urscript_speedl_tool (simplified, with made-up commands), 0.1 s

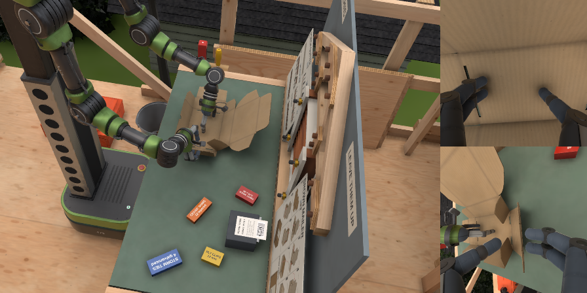R -5 1309 976, 40 83 40, -13 48 -87, 34, tips 0 -26 130, 12 25 131, -12 24 131. L 35 1434 1208, 0 100 1, -33 1 -94, 85, tips 0 51 146, 12 -51 147, -12 -50 146. Base. Camera 1472, 5 80 60, 100 -6 0

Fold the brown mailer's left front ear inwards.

right: speedl(in_tool([-0.143, -0.237, 0.066, -0.72, 0.05, -0.33]), a=5)
right: rq_move(108)
right: set_thumb([0.000, -0.050, 0.042])
right: set_index([0.000, 0.079, 0.042])
right: set_middle([0.000, 0.070, 0.042])
left: speedl(in_tool([-0.041, -0.018, -0.188, 0.03, 0.31, 0.01]), a=5)
left: rq_move(84)
left: set_thumb([0.000, 0.000, 0.000])
left: set_index([0.000, 0.000, 0.000])
left: set_middle([0.000, 0.000, 0.000])
set_base([0.000, 0.000, 0.00])
